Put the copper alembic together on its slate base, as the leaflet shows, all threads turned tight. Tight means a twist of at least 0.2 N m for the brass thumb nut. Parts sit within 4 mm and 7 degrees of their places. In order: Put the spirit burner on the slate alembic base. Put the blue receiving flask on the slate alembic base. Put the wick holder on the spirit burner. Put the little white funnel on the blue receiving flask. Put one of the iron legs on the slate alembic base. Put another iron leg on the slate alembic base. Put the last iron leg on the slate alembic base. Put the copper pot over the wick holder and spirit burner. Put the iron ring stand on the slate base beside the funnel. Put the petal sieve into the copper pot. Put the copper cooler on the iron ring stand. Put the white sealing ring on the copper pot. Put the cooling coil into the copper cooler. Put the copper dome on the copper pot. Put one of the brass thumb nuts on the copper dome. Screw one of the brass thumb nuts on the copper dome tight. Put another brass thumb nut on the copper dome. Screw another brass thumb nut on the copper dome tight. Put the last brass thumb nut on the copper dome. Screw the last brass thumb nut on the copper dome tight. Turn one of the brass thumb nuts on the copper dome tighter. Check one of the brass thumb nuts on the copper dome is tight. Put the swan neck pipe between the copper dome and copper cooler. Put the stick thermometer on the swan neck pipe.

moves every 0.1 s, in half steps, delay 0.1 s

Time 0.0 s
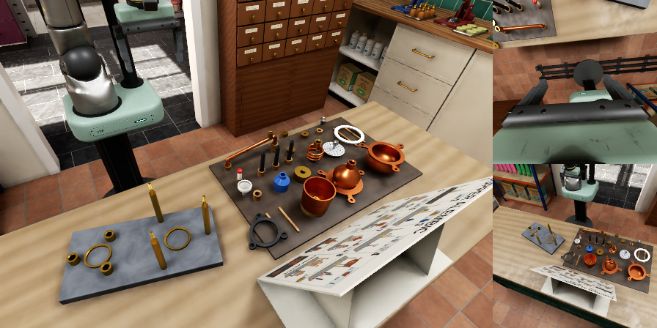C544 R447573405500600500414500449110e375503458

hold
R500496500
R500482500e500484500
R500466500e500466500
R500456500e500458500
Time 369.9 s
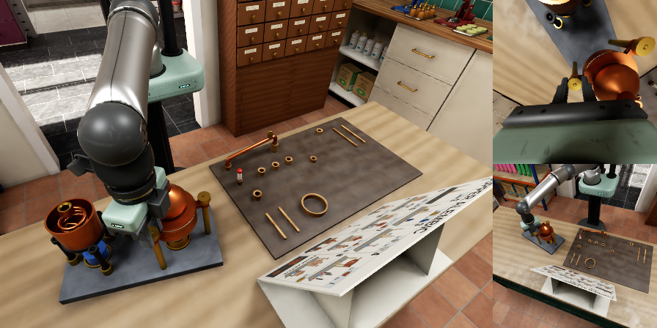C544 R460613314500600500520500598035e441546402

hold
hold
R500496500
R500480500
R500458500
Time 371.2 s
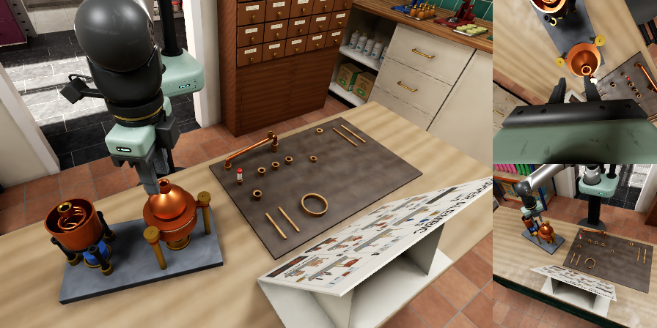C544 R468586329500600500508500600035e447521419

R547534587500480500500
R547536587500480500500e530456566
R546536585500480500500
R546536585501480503500
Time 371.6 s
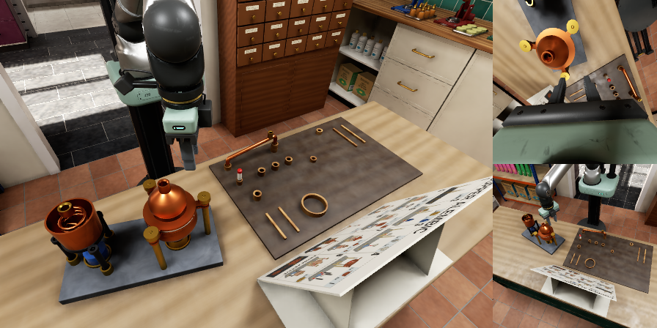C544 R478593348501600499493501600035e453510434

R546536585502480501500
R546536585500480500500
R546536585500480500500
R548536586500480500500
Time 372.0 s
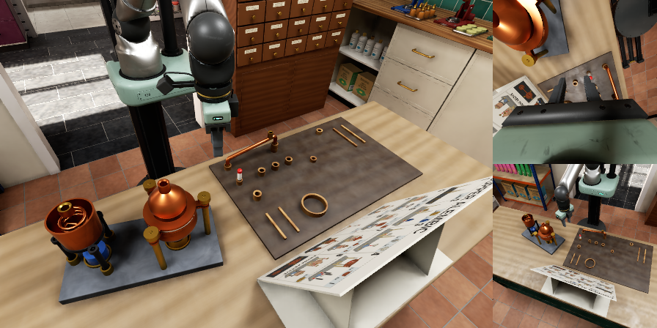C544 R488602367500600499477501597035e456505444

R546536585500480500500
R546536585500480500500
R546536585502480501500
R546536585502480501500
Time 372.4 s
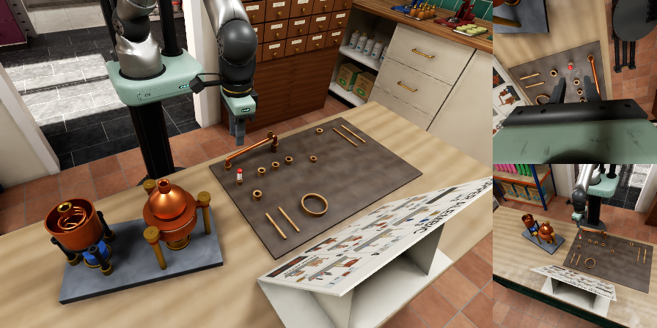C544 R499610386500600499462501593035e460502453

R542538579500482500500
R539540571500484500500
R527538547500490500500
R511534521500496500500
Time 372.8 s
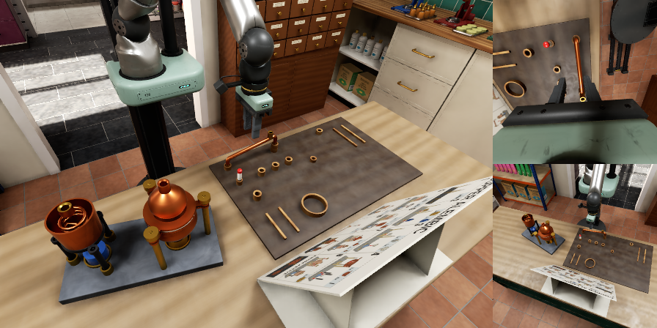C544 R508619403500600500450500587035e464503458

R502524505
hold
hold
hold
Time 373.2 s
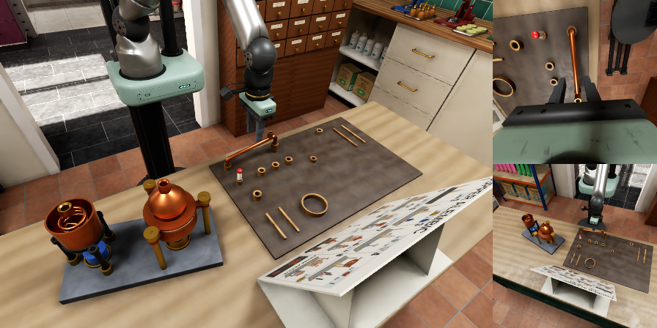C544 R509623404500600500449500586035e465505457

hold
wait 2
R497516501500498500488
R497534503
R499546502501498498500
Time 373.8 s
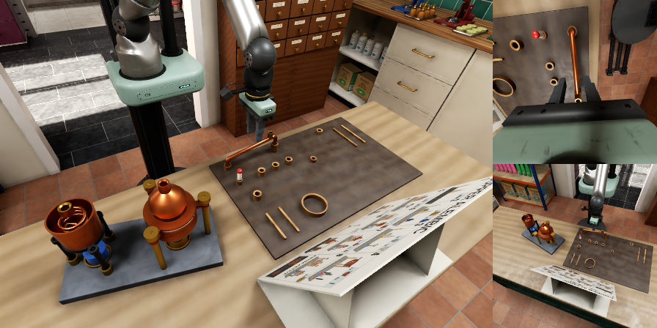C544 R508625405500600500449500586023e466506456

R500550500
R498544499500500500500
R499532502
R500516500
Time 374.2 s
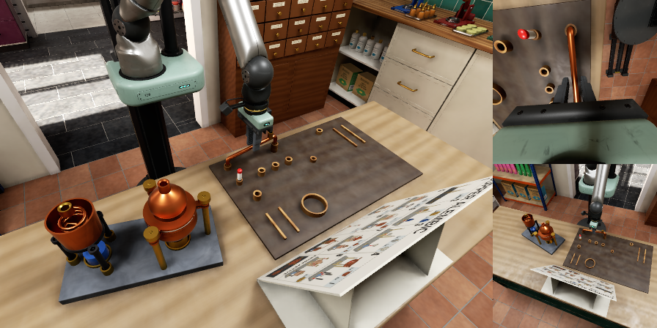C544 R508634405500600500448500586023e469510453

R500504500
hold
hold
R500500500500500500477
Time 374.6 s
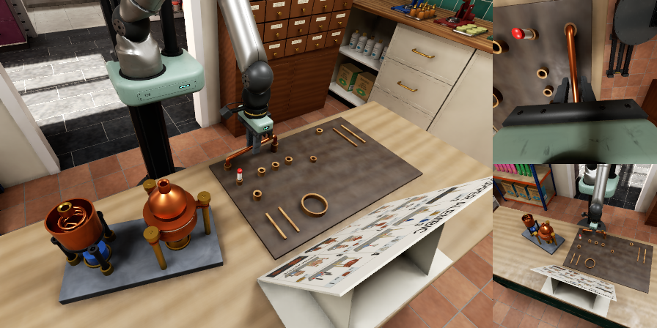C544 R508636405500600500448500585023e470511453

hold
hold
hold
R500496500
R500480500
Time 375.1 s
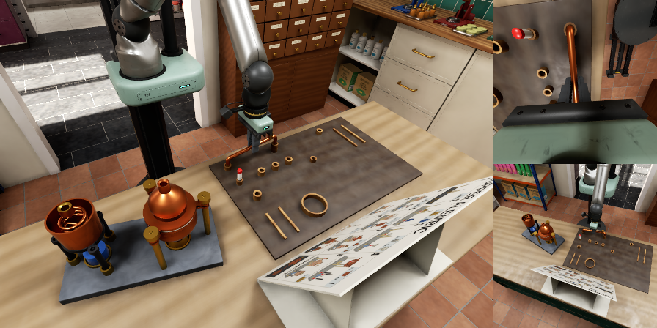C544 R508636405500600500448500585011e470511453

R499456497
R496430494
R490410487
R479404472500504500500
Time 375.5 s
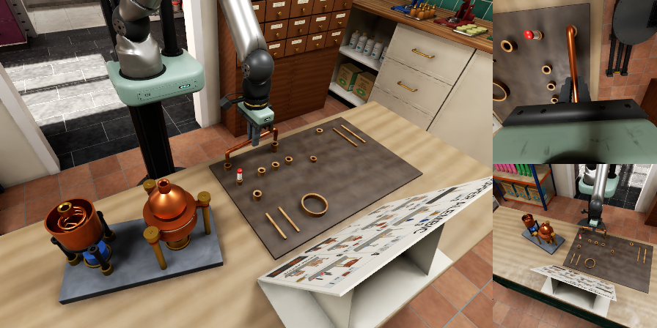C544 R508627404501600500448500585011e466506456

R467410459502506501500
R454426441502506501500
R445442431500506500500
R438458422500508500500
